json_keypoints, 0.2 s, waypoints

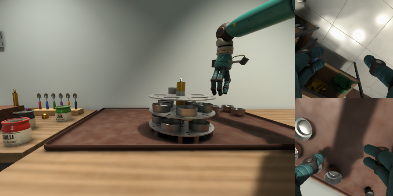R 325 -686 121, 1 0 -100, 8 100 0, 65, tips 0 -42 145, 12 40 147, -12 41 146. L 456 357 176, 0 0 -100, 24 97 0, 66, tips 0 42 145, 12 -41 147, -12 -40 147. Base. Head -46 7. Camera 158 -66 160, 69 -71 -12, -72 -70 0
{"right": {"points": [323.5, -686.6, 241.2, 321.3, -728.6, 121.0, 328.4, -643.5, 121.4], "thumb": [0.0, -42.0, 145.4], "index": [11.5, 40.4, 146.7], "middle": [-11.5, 40.7, 146.4]}, "left": {"points": [456.4, 357.8, 296.5, 466.3, 398.9, 176.3, 445.8, 315.7, 176.7], "thumb": [0.0, 42.3, 145.2], "index": [11.5, -40.5, 146.5], "middle": [-11.5, -40.4, 146.7]}, "base": [0.0, 0.0, 0.000], "head": [-0.801, 0.120]}

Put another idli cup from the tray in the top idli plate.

{"right": {"points": [301.2, -730.9, 219.0, 298.9, -774.0, 99.0, 306.1, -688.3, 98.9], "thumb": [0.0, -42.2, 145.4], "index": [11.5, 41.6, 146.8], "middle": [-11.5, 41.1, 146.4]}, "left": {"points": [456.2, 357.6, 296.4, 466.2, 399.3, 176.2, 445.5, 315.1, 176.5], "thumb": [0.0, 42.5, 145.1], "index": [11.5, -40.4, 146.4], "middle": [-11.5, -40.8, 146.7]}, "base": [0.0, -0.1, 0.000], "head": [-0.798, 0.120]}
